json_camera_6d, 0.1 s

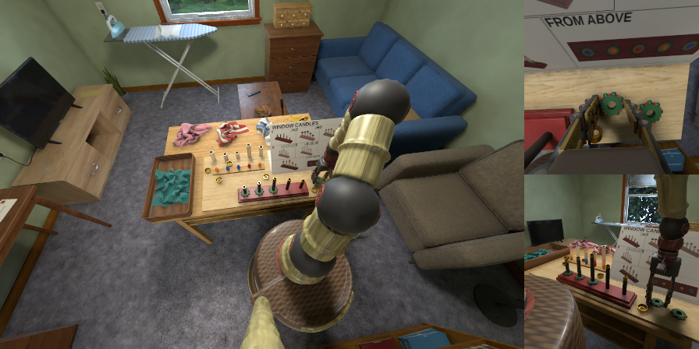R 334 24 1027, 0 52 86, 99 -10 6, 50. Camera 926, 0 -52 -86
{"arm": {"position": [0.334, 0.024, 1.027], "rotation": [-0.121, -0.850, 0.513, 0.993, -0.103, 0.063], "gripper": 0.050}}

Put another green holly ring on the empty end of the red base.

{"arm": {"position": [0.334, 0.018, 1.018], "rotation": [-0.121, -0.850, 0.513, 0.993, -0.103, 0.063], "gripper": 0.041}}
